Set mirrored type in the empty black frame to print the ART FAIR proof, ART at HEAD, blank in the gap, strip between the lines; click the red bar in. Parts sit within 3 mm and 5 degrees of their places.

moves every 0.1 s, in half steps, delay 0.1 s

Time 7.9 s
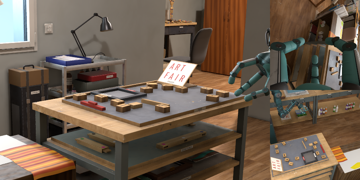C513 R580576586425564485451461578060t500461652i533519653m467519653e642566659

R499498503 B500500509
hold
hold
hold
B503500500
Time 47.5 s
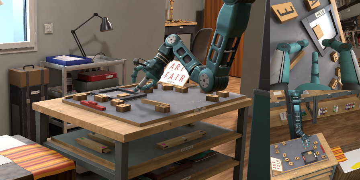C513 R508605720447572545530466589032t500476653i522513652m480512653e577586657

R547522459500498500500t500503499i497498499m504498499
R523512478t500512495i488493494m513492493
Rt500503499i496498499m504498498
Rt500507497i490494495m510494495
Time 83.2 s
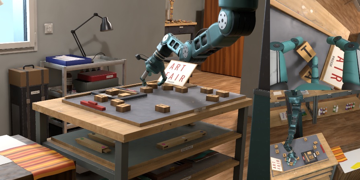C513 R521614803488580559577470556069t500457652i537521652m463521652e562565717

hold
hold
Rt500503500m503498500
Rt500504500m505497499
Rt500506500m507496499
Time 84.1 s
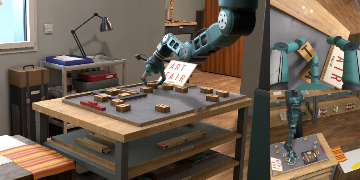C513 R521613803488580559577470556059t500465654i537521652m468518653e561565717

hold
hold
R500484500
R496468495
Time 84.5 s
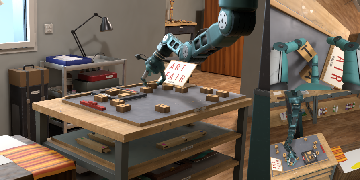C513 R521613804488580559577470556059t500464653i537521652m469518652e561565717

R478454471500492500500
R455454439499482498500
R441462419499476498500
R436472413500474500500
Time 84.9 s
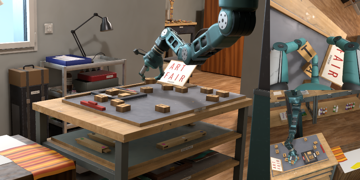C513 R516606798485580558574470560059t500464653i537521652m469518652e560568714

R436484413498472501500
R436490413498472501500
R434494414500472500500
R434498414500472500500
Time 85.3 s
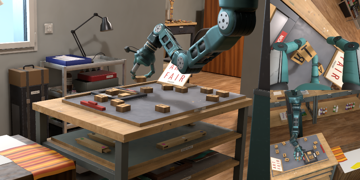C513 R501601777473580554559470575059t500464653i537521652m469518652e553578705

R433502412500472500500
R436506413500474500500
R436512413500474500500
R438516418497474499500
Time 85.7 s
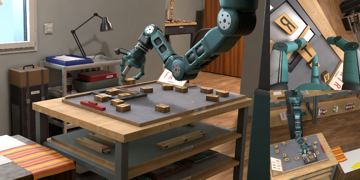C513 R489601761464580549545469584059t500464653i537521652m469518652e549581699

R451518437497480499500
R467514458500486500500
R484510479
hold
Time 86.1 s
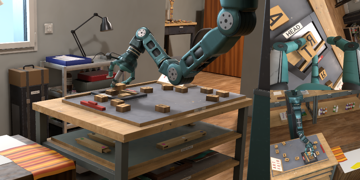C513 R479605747458580543533469589059t500464653i537521652m469518652e545584693

R501500502498500501500
hold
hold
R502502499500502500500
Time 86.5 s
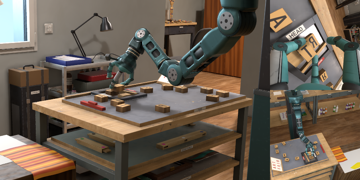C513 R478605747457580542532470590059t500464653i537521652m469518652e545584693

R503506501501504502500
R503510501
R501512502
R500516500
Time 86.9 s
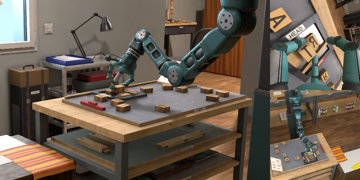C513 R478606747457580543534470589059t500464653i537521652m469518652e546585692

R500522500
R500522500
R500518500
R500514500
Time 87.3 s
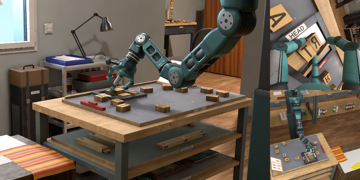C513 R478611747457580543534470589059t500464653i537521652m469518652e547587691

R500510500
hold
R500502500
hold
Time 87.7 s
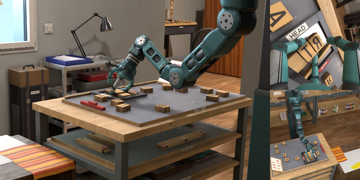C513 R478612747457580543534470589059t500465653i537521652m469518652e547587691

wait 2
Rt500490500m494504500
Rt500484499m489506500
Rt500479498m486508499
Rt500494500m494503500
Rt500499501m502499500
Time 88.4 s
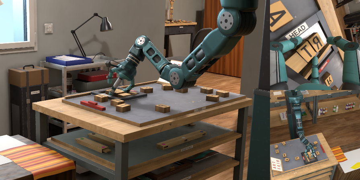C513 R478613747457580543534470589073t500453651i537521652m460523652e547587691

Rt500505502m505497500
Rm505497500
hold
Rt500501501
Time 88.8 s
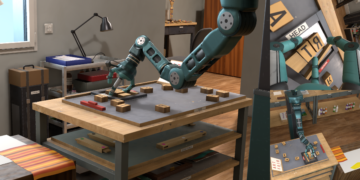C513 R478613747457580543534470589070t500456653i537521652m462522652e547587691

hold
hold
Rm499500500
R500496500t500501499
R500484500
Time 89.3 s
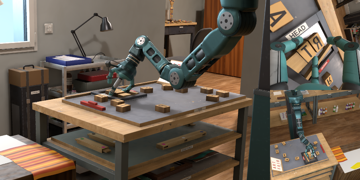C513 R478613747457580543534470589068t500457654i537521652m464521652e547587691

R500470500t500500499
R500464500
R499466498500502500500
R495474494500516500500
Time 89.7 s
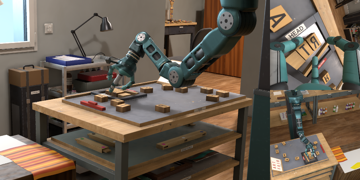C513 R478608747457580543534470589068t500457653i537521652m463521652e546586692

R489482485500528500500
R485490482500536500500
R484494483500538500500
R484496483500538500500
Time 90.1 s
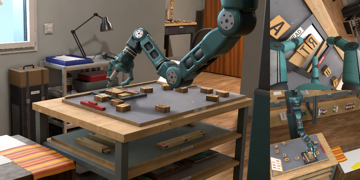C513 R477604745465580549548470582069t500457653i537521652m463521652e543586689

R485498482500538500500
R486498484500538500500
R484498485500538500500
R484498485500536500500
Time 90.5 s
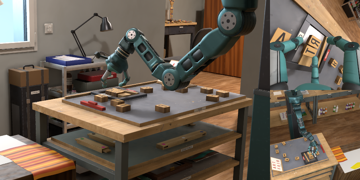C513 R474603742480580557569470566069t500457653i537521652m463521652e539587684

R484498483500536500500
R484498485500538500500
R484500485500538500500
R486502484500536500500
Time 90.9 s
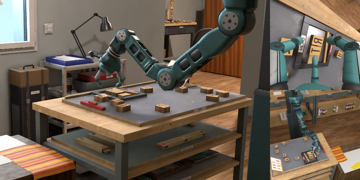C513 R471603739496580560584470546069t500457653i537521652m463521652e534586680

R486500484502536499500
R484500485502538499500
R484502485500538500500
R484502485500538500500
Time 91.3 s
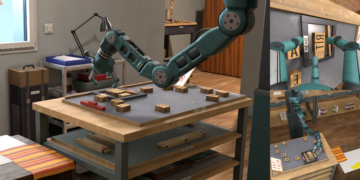C513 R468603735515580559593470518069t500457653i537521652m463521652e527581675

R484502485500538500500
R484502485501536502500
R484504485501536502500
R485506487500538500500
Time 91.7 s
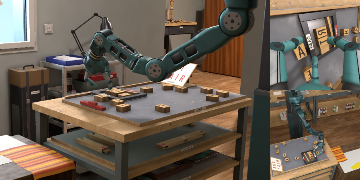C513 R466603732528580554595470496069t500457653i537521652m463521652e522576674

R487506486500536500500
R489504490500528500500
R492504493500518500500
hold
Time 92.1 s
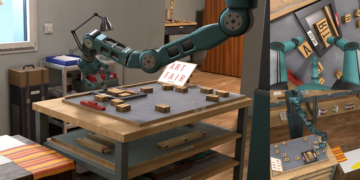C513 R464605730540580545591470472069t500457653i537521652m463521652e516567673

hold
hold
R505516498498504501500
R510530493499508503500
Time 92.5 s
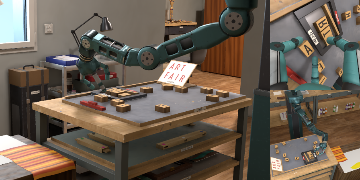C513 R463605729542580544590470469069t500457653i537521652m463521652e515566673

R512534492
R510526493
R505522498
R504522498
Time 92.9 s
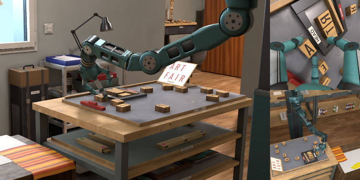C513 R465611728542580542589471466069t500457653i537521652m463521652e517569672

R500514500
hold
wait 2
Rt500508500m507496500
hold
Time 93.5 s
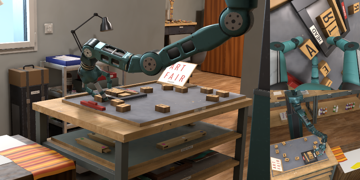C513 R465614728542580542589471466069t500457653i537521652m463521652e517570672

hold
Rt500503500
Rt500504499m504497500
Rt500506499m506497500
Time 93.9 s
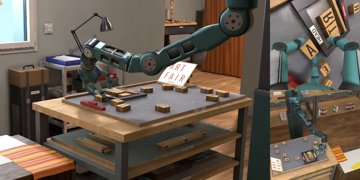C513 R465614728542580542589471466061t500464653i537521652m468519653e517570672

Rt500507498m508496499
Rt500507498m509495498
Rt500508498m510494497
Rm511494496
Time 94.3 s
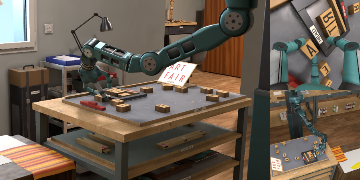C513 R465614728542580542589471466059t500465653i537521652m468518653e517570672

hold
hold
R500484500
R501464502500498500500
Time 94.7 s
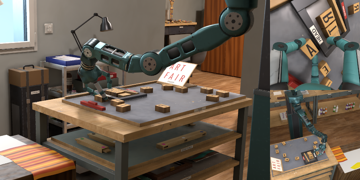C513 R466614728542580542589470466059t500465653i537521652m469518653e517570672

R500434509500486500500
R500416515500474500500
R501420522500466500500
R502438523500464500500
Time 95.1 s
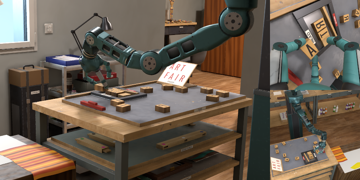C513 R465598730535580548594471481059t500465653i537521652m469518653e518570674

R501456526499462498500
R501466526499460498500
R501474526502462499500
R503480525500462500500
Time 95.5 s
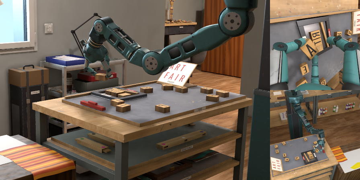C513 R465591735523580555595470504059t500465653i537521652m469518653e520571677

R504486527500462500500
R504488527500462500500
R504494527500462500500
R504496527500460500500
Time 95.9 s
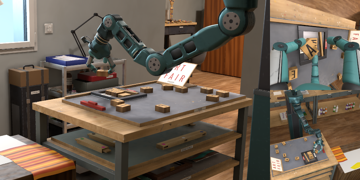C513 R465588741507580560591470530059t500465653i537521652m469518653e523572681

R504500527500462500500
R504502527500462500500
R504508527499462498500
R504512527499462498500
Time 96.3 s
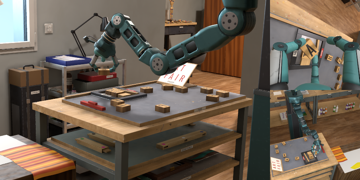C513 R465588746490580559579470554059t500465653i537521652m469518653e528573687

R504514529498462501500
R504518529498460501500
R504524529500460500500
R504532529500462500500
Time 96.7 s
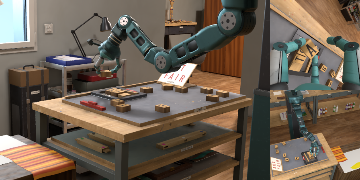C513 R465591752474580554561470574059t500465653i537521652m469518653e532572693

R506544528500462500500
R506550528500462500500
R504550523500470500500
R502540514500480500500
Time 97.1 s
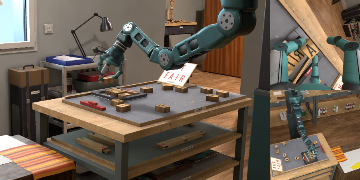C513 R466601758461580545539470587059t500465653i537521652m469518653e536570699

R501522506
R501508502
hold
R500500500500500500500
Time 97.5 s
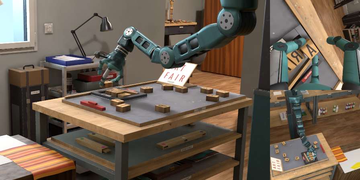C513 R466605759458580543534470589059t500465653i537521652m469518653e537569701

R500498500
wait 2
R499510498
R499518498
R499520498
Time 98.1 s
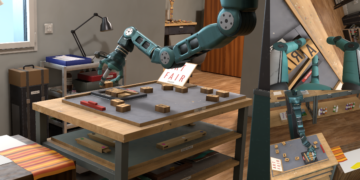C513 R466606759458580543534470589059t500465653i537521652m469518653e537569700

R500514500
R505508496
R508504494
R509500491
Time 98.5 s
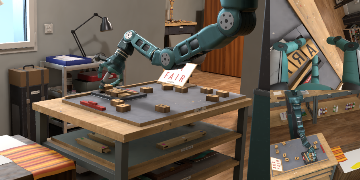C513 R466609758458580543534470589059t500465653i537521652m469518653e538571700

R507500492
R503502497
R502506499
R500510500
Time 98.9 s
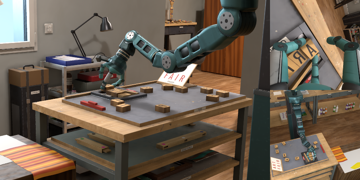C513 R468609757458580543534470589059t500465653i537521652m469518653e539573699

R500514500
R500516500
R500514500
R500508500
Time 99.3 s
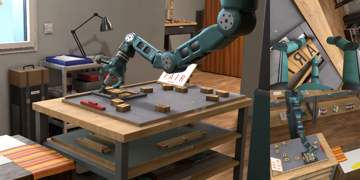C513 R468612757458580543534470589059t500465653i537521652m469518653e539574699

hold
hold
Rt500487500m492505500
Rt500480499m487507500
Rt500476497m484509499
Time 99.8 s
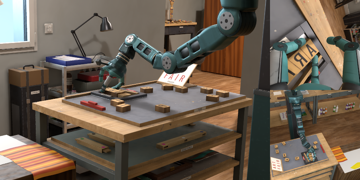C513 R468612757458580543534470589061t500463653i537521652m468518652e539574699

Rt500492499m495503500
Rt500499501m504498500
Rt500504503m507496501
Rt500503502m506497500
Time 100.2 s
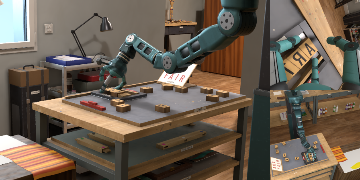C513 R468612758458580543534470589077t500451651i537521652m458524652e539573699

hold
Rt500500501
Rt500501501
Rt500501501
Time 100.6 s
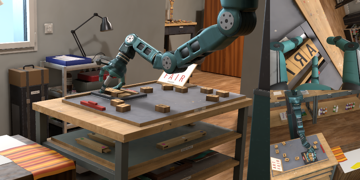C513 R468612757458580542534470589069t500456653i537521652m463521653e539574699

Rt500502501
R500498500
R500486500
R500470500
R498462501
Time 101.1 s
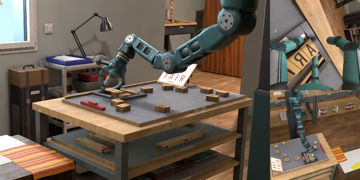C513 R468611757458580542534470589068t500458654i537521652m463521652e539573699

R500466500
R500480500
hold
R500498500
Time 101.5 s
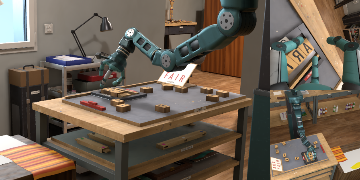C513 R467605757458580543534470589068t500458654i537521652m463521652e538572699

hold
R502498499500502500500t500504498i498499500m502499500
R509496500497514499500i496498500m504498500
R517492503494528501500
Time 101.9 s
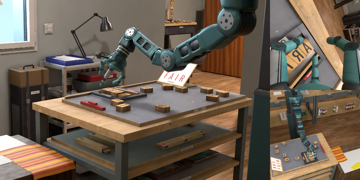C513 R468605757458580543534470589067t500459654i536521652m464521652e538572699

R522492505494536501500t500508498i493496498m507496498
R522494505494538501500t500501500i499499500m501499500
R521496503494538501500
R521496503493538499500
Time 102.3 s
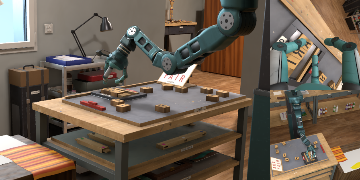C513 R472604758468582548554474580053t500466652i531518651m469518652e539575698

R522500505493538499500
R520498506494538501500t500499500
R522500505494538501500
R521500503494538501500
